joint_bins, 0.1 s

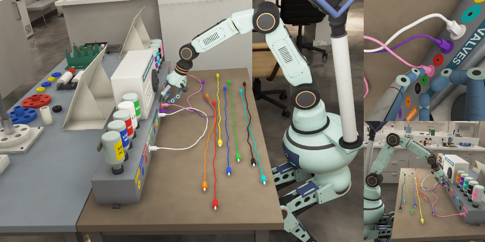R joints 28 8 99 17 33 -18, 540 -244 69, 44 -16 -88, 83 -30 47, 14, tips 0 -7 150, 17 9 108, -17 9 108. Torso joints 12. Base. Camera 819 1266 767, -19 -86 -47, -96 26 -9

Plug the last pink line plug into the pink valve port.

128 129 126 127 129 129 0 128 129 127 128 128 128 128 128 128 128 128 128 128
